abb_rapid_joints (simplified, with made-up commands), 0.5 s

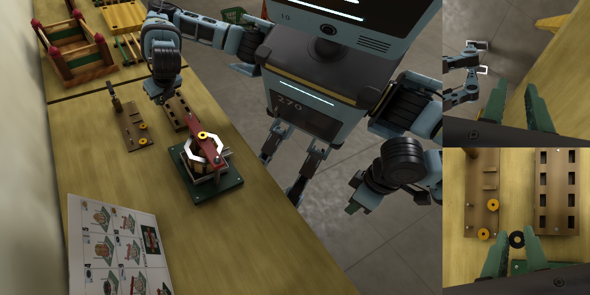R joints 144 72 -104 126 91 -115 -26, 377 -411 1004, -8 -40 -91, -98 21 -1, 20. L joints 148 65 -108 139 -74 87 -24, 341 257 981, 0 0 -100, 99 -11 0, 24. Torso joints 388. Base. Camera 774 129 1566, -50 -35 -79, -60 80 3
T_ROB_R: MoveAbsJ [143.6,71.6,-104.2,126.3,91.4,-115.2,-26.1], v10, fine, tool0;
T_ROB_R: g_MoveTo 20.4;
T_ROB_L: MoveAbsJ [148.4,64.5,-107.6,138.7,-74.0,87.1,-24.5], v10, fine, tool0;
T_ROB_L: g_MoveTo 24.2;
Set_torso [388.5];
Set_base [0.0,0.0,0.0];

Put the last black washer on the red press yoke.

T_ROB_R: MoveAbsJ [148.2,54.4,-102.9,127.2,109.0,-113.0,-2.9], v300, fine, tool0;
T_ROB_R: g_MoveTo 0.0;
T_ROB_L: MoveAbsJ [148.5,64.5,-107.5,138.7,-74.0,87.1,-24.5], v10, fine, tool0;
Set_base [0.0,0.1,0.0];
